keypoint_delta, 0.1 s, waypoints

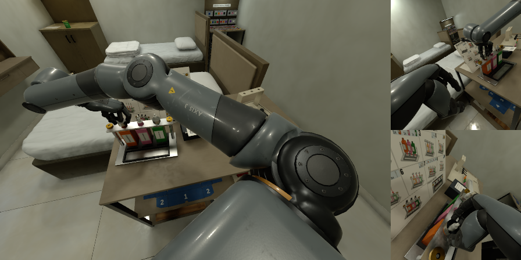R -320 389 405, 0 100 0, 97 0 23, 28, tips 16 22 123, 25 68 125, 6 64 125, -14 43 56. L -629 260 150, 34 94 6, -15 12 -98, 12, tips 17 -26 124, 25 -67 125, 6 -44 75, -13 -40 66. Base. Head -38 48. Camera 565, 0 74 67, 100 0 0

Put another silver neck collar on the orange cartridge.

R498503502500501488501501511t500497500i500500500m500501500r500500500 L499501502498500493500499502t501500500i500501500m500500500r500500500 B500500499 E503500
